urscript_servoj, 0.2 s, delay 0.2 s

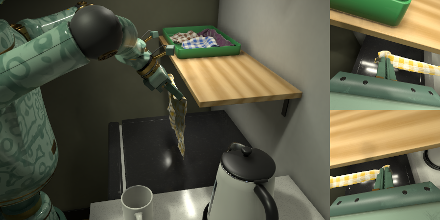R joints 121 8 -118 99 -133 76 79, 551 -3 296, 67 0 -74, -1 -100 -1, 2. L joints 107 48 -105 117 76 -81 -78, 548 204 281, 67 0 -74, 0 -100 0, 2. Torso joints 405. Base. Camera 348 -768 679, 18 86 -48, 98 -21 -1
servoj([2.1071, 0.1367, -2.0561, 1.7233, -2.3261, 1.3204, 1.3837]) # right
rq_move(251) # right
servoj([1.8648, 0.8449, -1.8366, 2.0449, 1.3264, -1.4064, -1.3652]) # left
rq_move(251) # left
set_torso([0.405])
set_base([0.000, 0.000, 0.0000])

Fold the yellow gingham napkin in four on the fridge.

servoj([2.1014, 0.1337, -2.0612, 1.7245, -2.3381, 1.3193, 1.3938]) # right
rq_move(255) # right
servoj([1.8556, 0.8455, -1.8386, 2.0462, 1.3093, -1.4021, -1.3592]) # left
rq_move(253) # left
set_base([0.000, 0.000, -0.0001])
